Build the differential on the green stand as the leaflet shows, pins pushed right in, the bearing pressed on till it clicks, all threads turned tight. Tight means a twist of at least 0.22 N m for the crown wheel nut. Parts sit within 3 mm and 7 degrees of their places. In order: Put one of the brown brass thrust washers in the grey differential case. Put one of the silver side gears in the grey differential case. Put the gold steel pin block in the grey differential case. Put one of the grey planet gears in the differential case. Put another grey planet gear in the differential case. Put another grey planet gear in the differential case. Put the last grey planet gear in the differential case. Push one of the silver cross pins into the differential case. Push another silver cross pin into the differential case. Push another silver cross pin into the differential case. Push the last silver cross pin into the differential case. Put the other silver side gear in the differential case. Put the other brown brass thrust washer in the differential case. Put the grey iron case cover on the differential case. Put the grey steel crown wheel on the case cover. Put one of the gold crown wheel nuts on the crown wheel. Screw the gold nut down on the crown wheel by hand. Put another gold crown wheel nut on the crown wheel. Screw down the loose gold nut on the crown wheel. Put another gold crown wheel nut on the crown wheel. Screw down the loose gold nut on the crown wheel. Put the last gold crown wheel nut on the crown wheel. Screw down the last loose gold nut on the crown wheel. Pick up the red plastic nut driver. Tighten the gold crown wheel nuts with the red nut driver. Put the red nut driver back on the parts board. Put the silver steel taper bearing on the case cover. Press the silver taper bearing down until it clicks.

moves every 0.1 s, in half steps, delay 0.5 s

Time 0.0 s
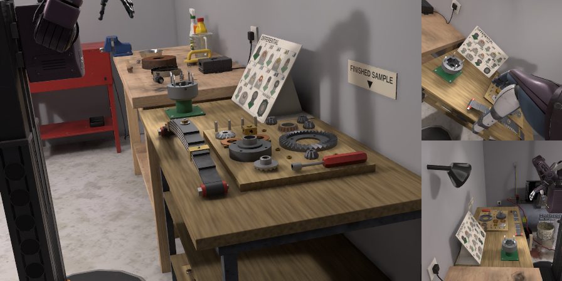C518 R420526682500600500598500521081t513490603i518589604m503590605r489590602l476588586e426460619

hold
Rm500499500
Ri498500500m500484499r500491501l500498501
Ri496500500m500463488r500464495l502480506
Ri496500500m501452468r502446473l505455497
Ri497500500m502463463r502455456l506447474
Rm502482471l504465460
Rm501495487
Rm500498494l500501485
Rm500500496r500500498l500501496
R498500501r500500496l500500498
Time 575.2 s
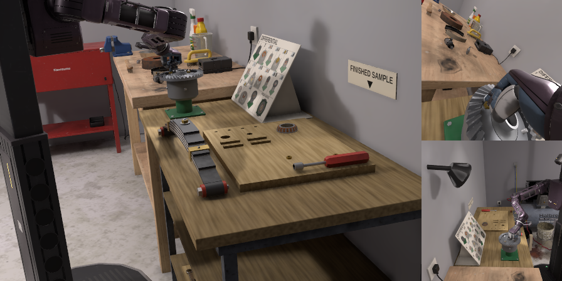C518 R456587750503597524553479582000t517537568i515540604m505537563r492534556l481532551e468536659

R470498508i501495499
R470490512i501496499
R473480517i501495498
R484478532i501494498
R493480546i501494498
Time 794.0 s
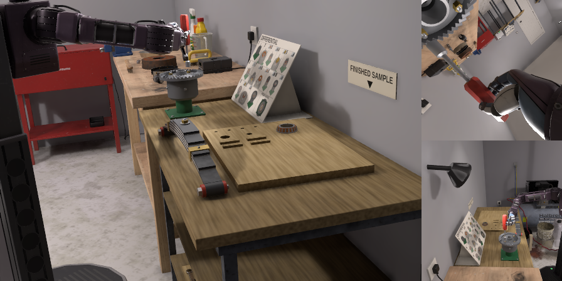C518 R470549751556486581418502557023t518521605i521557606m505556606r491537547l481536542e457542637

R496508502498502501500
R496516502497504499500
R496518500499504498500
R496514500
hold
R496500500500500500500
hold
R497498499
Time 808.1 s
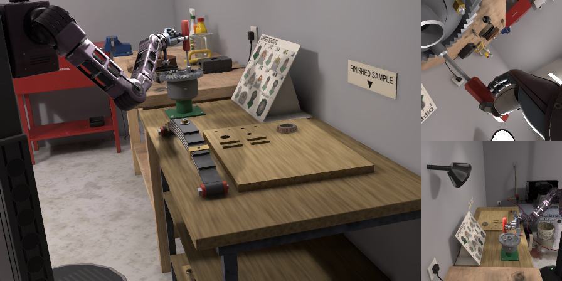C518 R470555752589488545455504589022t518522605i522557606m505557607r491537547l482535542e427587655

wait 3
R496498502499504498500t502534484i497482494m500482492r500499501l500499501
R496498502499510498500t504547469i495474489m500474486e486504513
R495500504500512500500t505550464i494471487m499472484
R495500503502512499500e486504513
Ri497470486r500501499
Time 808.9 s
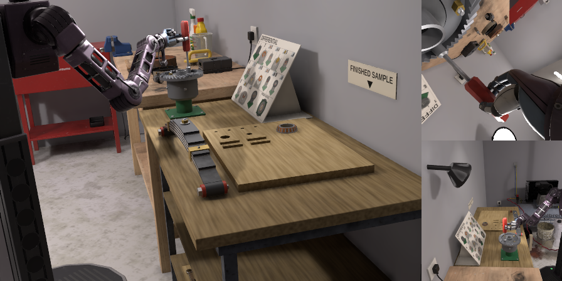C518 R470555752590488541459504591022t518522605i522557606m505557607r491537547l482535542e424588657

Rt505549463
Ri495471487l500501499
hold
hold
hold
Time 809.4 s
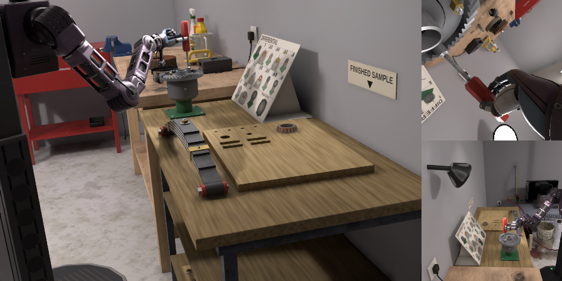C518 R470555752593487533467504594021t518523605i521557606m505556606r491536548l481534543e421589660

hold
hold
R497498504500508500500
R497498504500516500500e475506526
R495500504500518500500i495472488
R495500504500516500500e479502521
R496500502501512502500
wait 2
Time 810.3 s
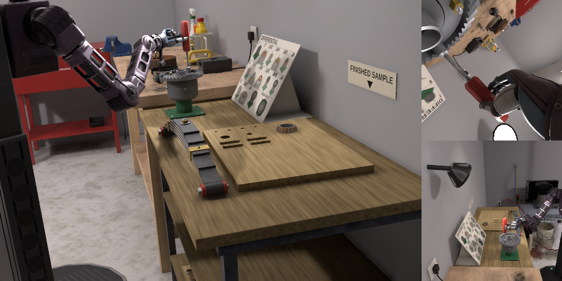C518 R470555752594487531470505595021t518523605i521557606m505556606r491537547l481535542e419590662

hold
hold
hold
R497498504502510499500i495472487m500474486
R497498504502514499500e482502522
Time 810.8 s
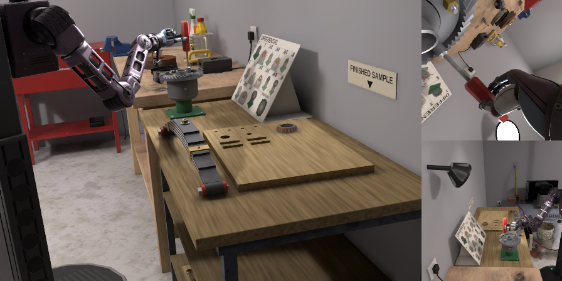C518 R470555753596487523477505597021t518522605i520556606m505555606r491537547l481535542e417590665

R495498504500512500500
R496498502i494475489m501476487
hold
Ri494476490m501477489
hold
hold
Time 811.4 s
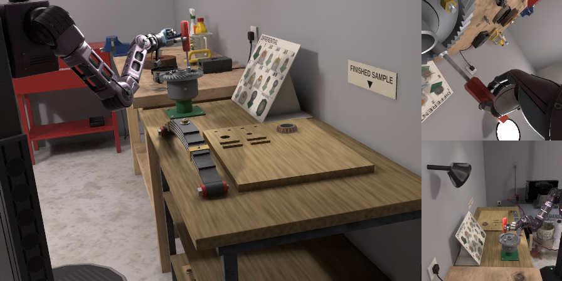C518 R470555753597487519482505598021t519521605i522555606m503554605r491537547l481535542e416590667

hold
Rt504551462i495475489m501476488
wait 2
R497498499502494499500m501477489e519494484
R498498496503484501500e546488462
R499498494503480501500
R500498496500482500500t504551461i494476490m500476487
R497500499500488500500
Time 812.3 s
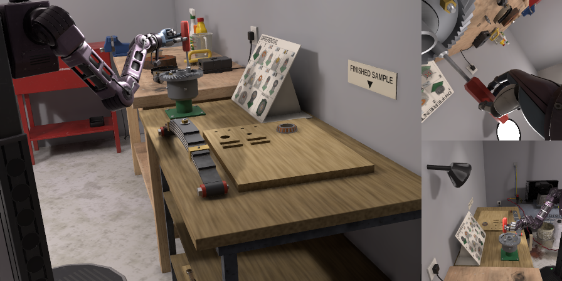C518 R470555753597487519482505598021t519521605i522555606m503554605r491537547l481535542e416590667

hold
hold
hold
R498494501500498500500t503546469i494478491m501478489
R497488499500496500500t502541477i495482494m501482492
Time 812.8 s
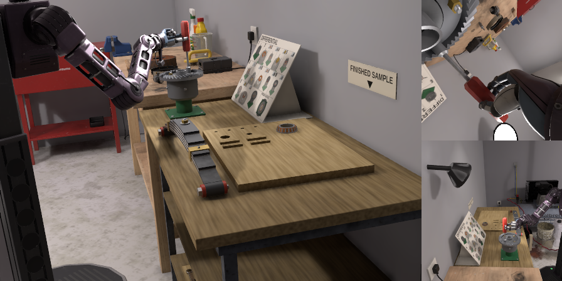C518 R470555752593487533467504594021t519522604i523556606m504555606r491537547l481535542e426587658

R497480499t501535483i496486496m501486495
R496476500502496499500t500532485i497487496m501488495
R496472500t498529488m499486494
R495468498t497526490i497486496
R495478498t497524491i496486496m500486494
Rt498523492m501487495
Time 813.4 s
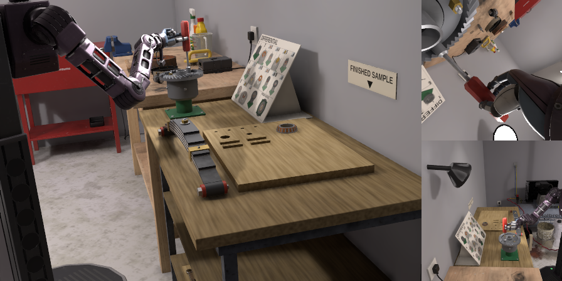C518 R470554752593488535465505594021t519522604i523556606m503555606r491537547l481535542e427586657

Rt498523492i497487497
R498500501t498523492
Rt498522492i497488497
hold
hold
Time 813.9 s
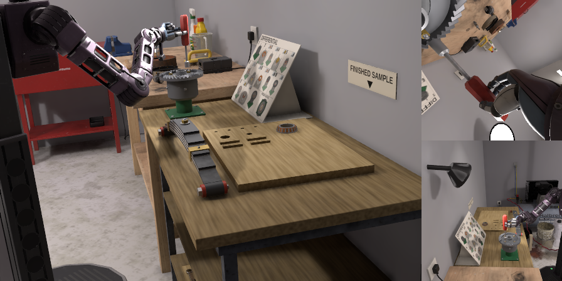C518 R470549752592487537464504593022t519523604i523558606m504557607r491537547l481535542e430583657

Rt499522493m500488496
hold
hold
R488498497500492500500t499521493
R479498493500482500500
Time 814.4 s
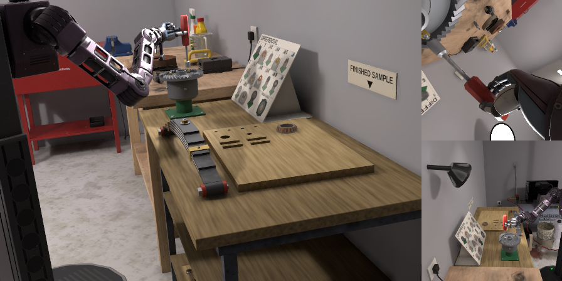C518 R470549752592487537464504593022t518523604i522558606m505557607r491537547l481535542e430583657

R469498486502472499500
R464498484502468499500
R462498485502466499500
R460498486500464500500
R460498486500464500500
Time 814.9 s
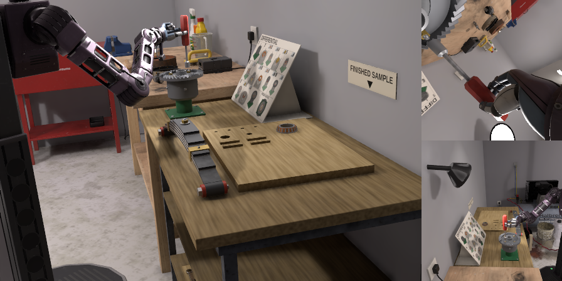C518 R469549752591487540460504592022t518522604i522558606m505557607r491537547l481535542e432583654

R463498487503466501500
R468498489503470501500
R476498492500478500500
R487498495500488500500
hold
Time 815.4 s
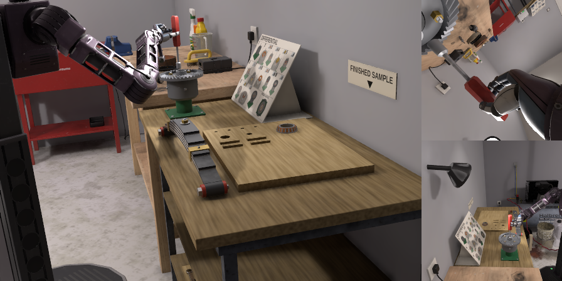C518 R459549749576486564436503577022t518522604i522558606m505557607r491537547l481535542e442575640

hold
hold
hold
hold
hold
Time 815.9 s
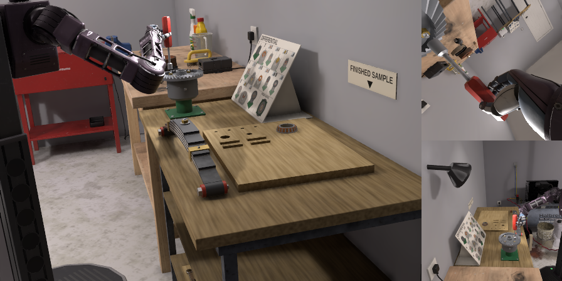C518 R453549747562486577422502563022t518522604i522558606m505557607r491537547l481535542e447569635

R496506500499504498500
R493512499501506497500
R493514499
R496512500
R498508501
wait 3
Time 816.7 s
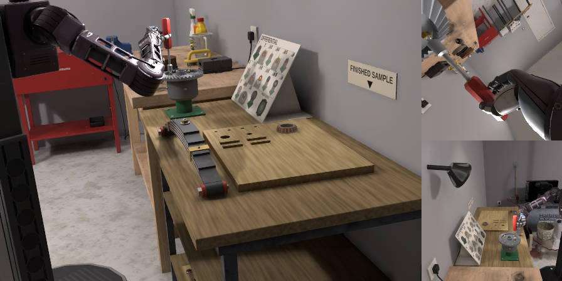C518 R453551747564485576424502565022t518522604i522558606m505557607r491537547l481535542e445571635

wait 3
R498498501499502498500
R496498502
R496500502
R496502502
R498504501500502500500
hold
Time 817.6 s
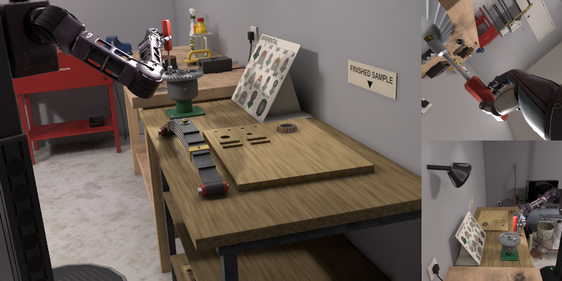C518 R453552747564485575424503565022t518522604i522558606m505557607r491537547l481535542e444573635

R497502499500500500500
R496502500500496500500
R496504502500500500500
R496506502500508500500
R495508504500514500500
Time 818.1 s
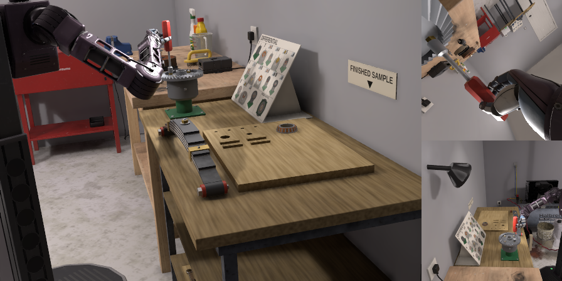C518 R453553747565485574425503566022t518522604i522558606m505557607r491537547l481535542e443574635

R495508504498514501500
R498506501498510501500
hold
R497498499
hold
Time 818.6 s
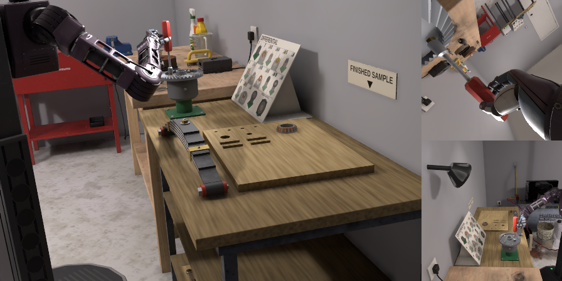C518 R453554747568485572428503569022t517522604i522558606m505557607r491537547l481535542e441577636

hold
hold
hold
hold
R496500502500510500500t502533485i497482494m499481491r500499501l501499501
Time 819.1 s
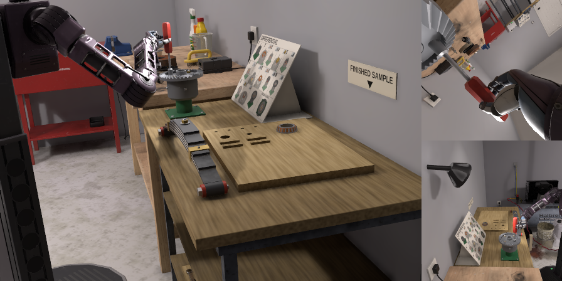C518 R453555747571486569431503572022t518522604i522558606m505557607r491537547l481535542e438579638

R495500504500522500500t504546470i495473489m499473485
R492498506500528500500t505549464i494471487m500471483
R492498506502532499500m501473484
R494498505502532499500t505550463i496470486r500501499
R494498505500534500500i495471487l500501499
R494498505500534500500
R495500507500532500500t504550463i494473488m501475486e446520548
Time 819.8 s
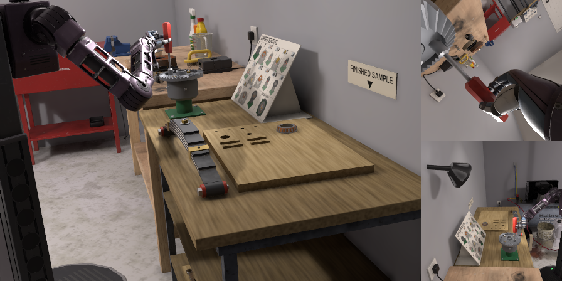C518 R453555747577486562438503578021t518523604i519557606m504556606r492536548l482534543e435583640

R495500504502530499500e464508540
R497498504503526501500e477502531
R496498502503518501500
hold
hold
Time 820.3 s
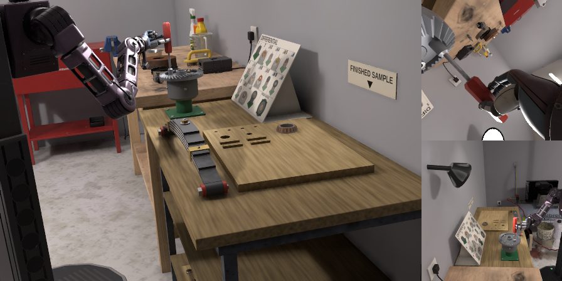C518 R453555748592485536464504593021t519522605i522556606m503555605r492536547l482535543e417593655

hold
hold
R498498501500504500500
hold
Rt504551462m501476488
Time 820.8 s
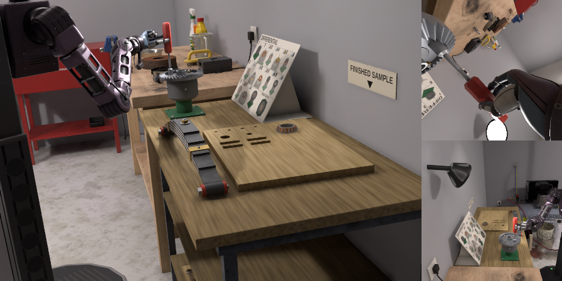C518 R453555748596485525475503597021t519521605i522556606m504555605r492536547l482535542e414594659

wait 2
R496498502502508499500e497498508
R497498504502514499500e494498514
hold
R496498502
R497498499503504501500
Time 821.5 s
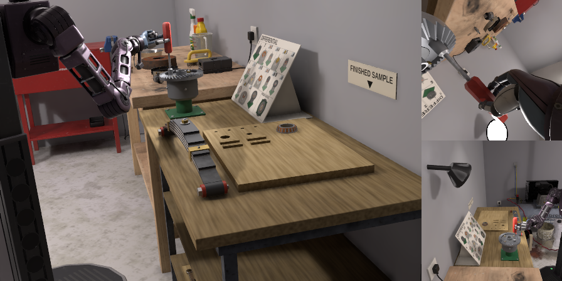C518 R453555748596485525475503597021t519522605i522556606m503554606r492536547l482535542e414594659

hold
hold
hold
hold
R498498501
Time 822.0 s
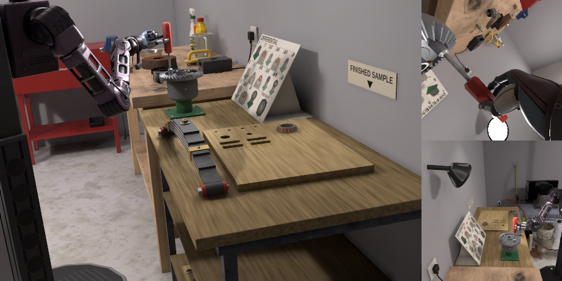C518 R453555748597485520480503598021t519522605i522556606m503555606r492536547l482535542e413593661

hold
hold
R498498501
hold
Rt503551462i494474489m501477489
hold
hold
R500500500500504500500i493476490m499475487
hold
R498500501498510501500
R497498504500516500500i495473488e493498517
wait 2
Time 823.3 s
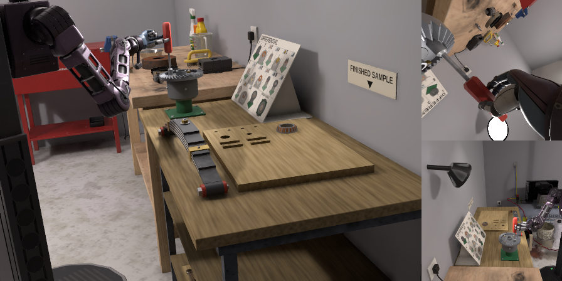C518 R453554748597485520481502598021t519522605i523556606m505555606r492536547l482535542e413593661

Ri494475489
hold
R499500498500506500500
hold
hold
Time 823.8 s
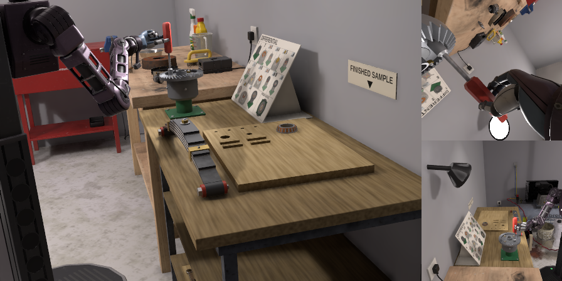C518 R453554749598485515485502599022t519521605i523555606m505555606r492536547l482535542e413593663

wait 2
R499498498500496500500
R498498496500486500500e537492471
R500498496500482500500e544490463
R500498496500482500500e537490467
R499498498e519496480
R498498501500496500500e506500490
Re499502498
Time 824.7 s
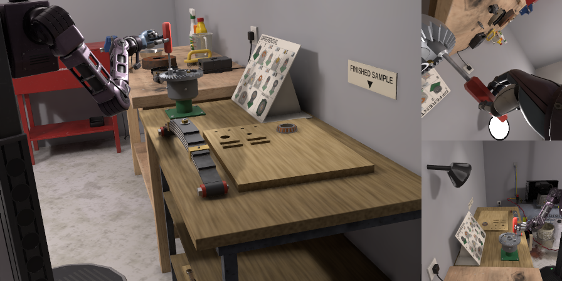C518 R453554748597485518482503598021t519521605i522556606m505555606r492536547l482535542e416592660

Rm499473486e497502499
R496498500500500500500e497502499
R496498500500498500500e499502498
Re499502498
R498498501
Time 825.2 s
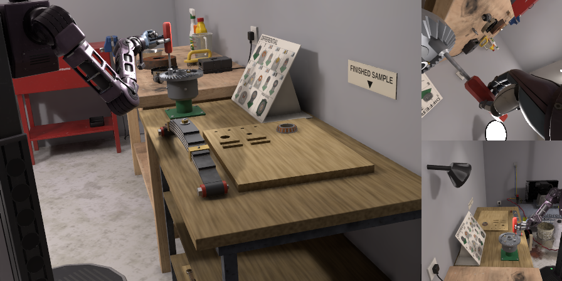C518 R453554748594485529471503596021t519523604i522557606m505556606r492536547l482535542e422590655

R498496501500498500500t502546469i495477491m500476488
R498490501500496500500t501541476i496480493m500480491
R497484499500496500500t499535482i496484495m500484493
R497478499502496499500t498532485i496487496m500486494
R496474500t497529488i496487497m498485494
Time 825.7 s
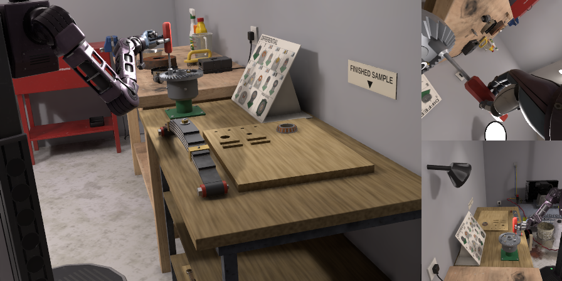C518 R453554748594485530470503595021t519523604i522557606m505556607r492536547l482535542e421590655

R496478500t498525489m499485494
R496484502t498523491i497485496m500485494
R498490501t498522492m500486495
Rt498522492i497486496m501487495
Rt498522492
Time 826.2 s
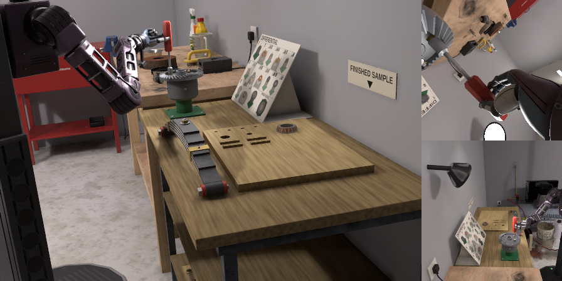C518 R453552748593485533467503594022t519524604i523558606m505557607r492536547l482535542e424589655

Ri497488497
Rt499522493
hold
R496500502500498500500t499521493
hold
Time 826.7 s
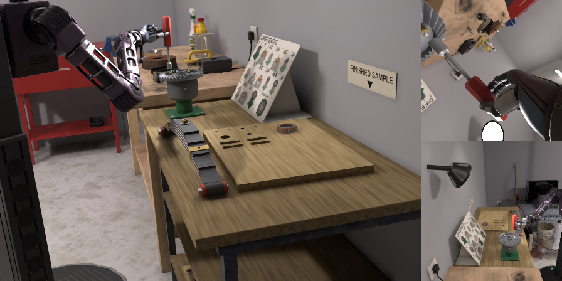C518 R453549748593485533467502594022t517523604i522558606m504557607r492536547l482535542e425588656

R497498499
hold
hold
R496478502
R496460502500498500500
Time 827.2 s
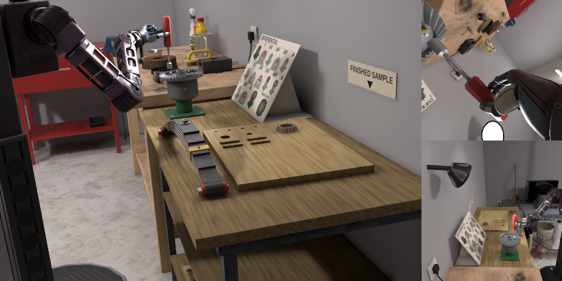C518 R453549748593485534466502594022t517522604i522558606m505557607r492536547l482535542e426588656

R498454501500486500500
R501460497499472498500
R503468492499458498500
R502480490500452500500
R502488481497450504500
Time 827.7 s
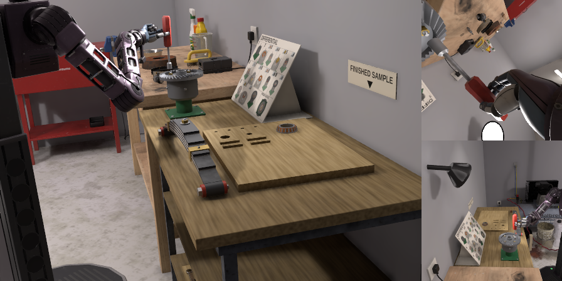C518 R453546748593485534466502594022t517523604i522558606m505557607r492536547l482535542e427586657

R502494468495454507500
R507506437490474516500
R508518410484496523500t500521493
R506524393482510527500
R505526391480514527500
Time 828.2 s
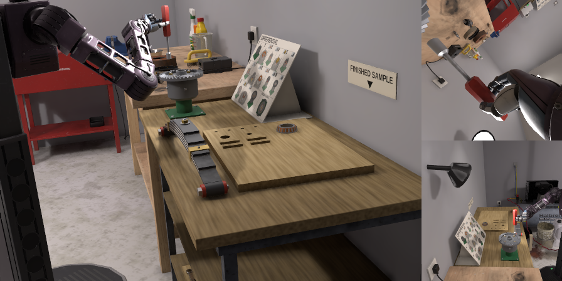C518 R453538747578485561439503579022t517523604i522558606m505557607r492536547l482535542e444572643

R510530391478516528500
R514534391476518529500
R519534396475520532500
R525536399472522534500
R533540402471522536500
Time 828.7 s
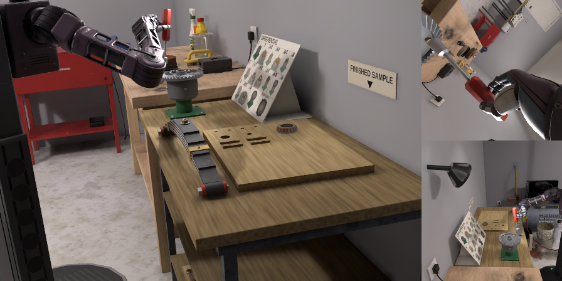C518 R455542728571505570430499572022t518522604i522558606m505557607r492536547l482535542e449560617

R541542405470522539500
R553542412470524539500
R564540421469524537500
R576540428469522537500
R583540433471522536500
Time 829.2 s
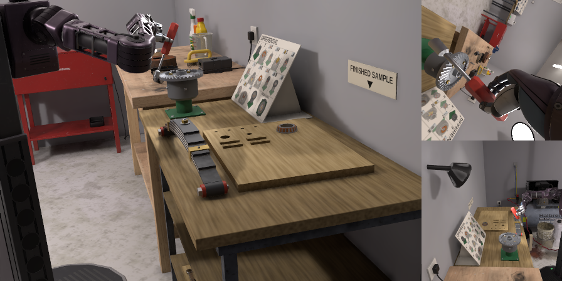C518 R460552700575540553443499582022t518522604i522558606m505557607r492536547l482535542e443538591

R586540439473522535500
R588536442474520533500
R591534445477518531500
R596532450478518528500
R598532451477518526500e541558576
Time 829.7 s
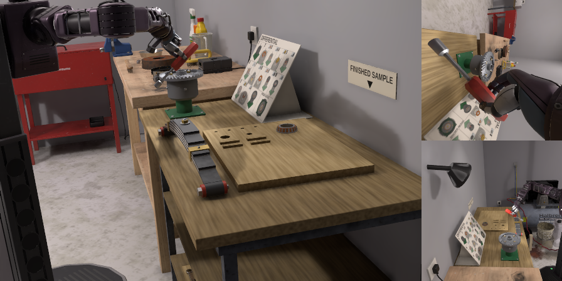C518 R474563679566571526459505591022t518522604i522558606m505557607r492536547l482535542e438523584

R597532453479516526500e545526585
R587526460480514523500e543496586
R575522466483512519500e542468584
R559516474485508514500e535456577
R543508479488506508500e528458568
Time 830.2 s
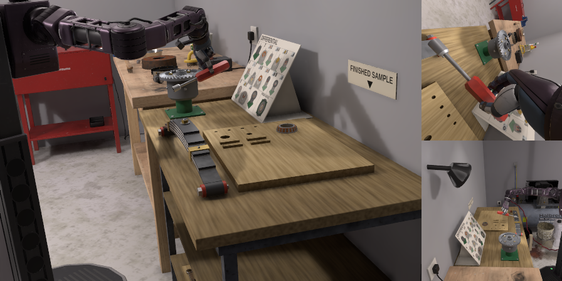C518 R500574661542591497473515595022t518522604i522558606m505557607r492536547l482535542e446541597

R525500488493504503500e514472547
hold
Rt501521493
R496498500499502498500
hold
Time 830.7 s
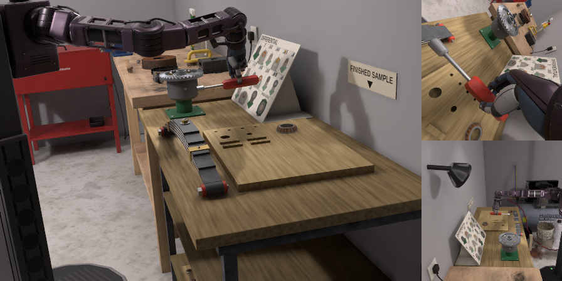C518 R518581652524595482478523595022t518522604i522558606m505557607r492536547l482535542e455537614

hold
hold
hold
hold
R496496500
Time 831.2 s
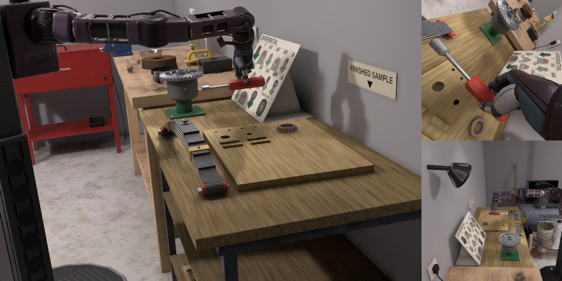C518 R522581650522595479480526594022t519522604i522558606m505557607r492536547l482535542e457534619

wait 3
B500498500
B498493500
R496498500 B497485500
B495477500
B494470500
B492464500
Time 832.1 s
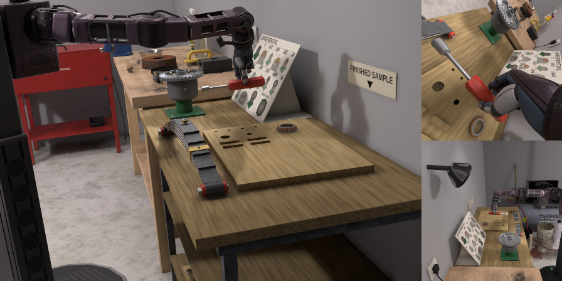C518 R522581650522595478480526594022t519522604i522558606m505557607r492536547l482535542e457534619

B491458500
B491453500
Rt498521493 B490448500
B489445500
B488442500
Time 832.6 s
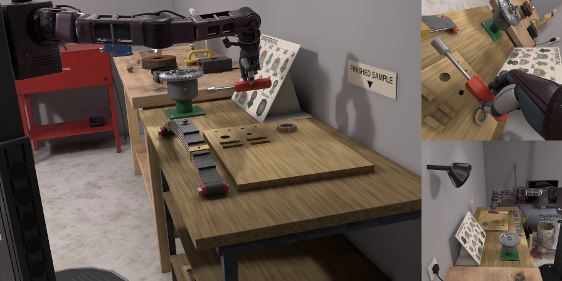C518 R527581641522595478480526594022t519522604i522558606m505557607r492536547l482535542e461534611

B487440501
B487439501
B487440500
B488441500
B488442500
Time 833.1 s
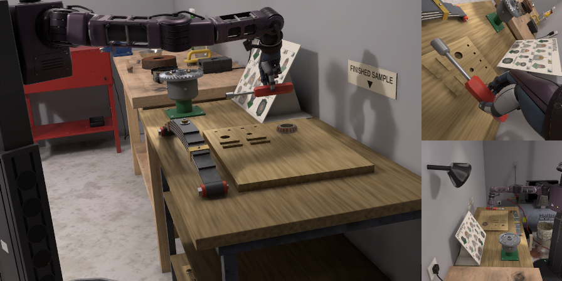C518 R542581619522595478480526594022t519522604i522558606m505557607r492536547l482535542e475534590

B489445500
B489448500
B490453500
B491458500
B493464500
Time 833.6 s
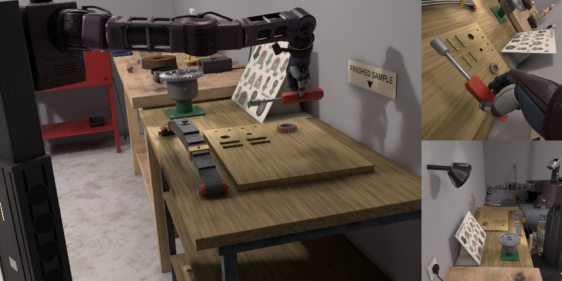C518 R558581592522595478480526594022t519522604i522558606m505557607r492536547l482535542e491534563

B494470500
B495477500
B497485500
B499492500
hold
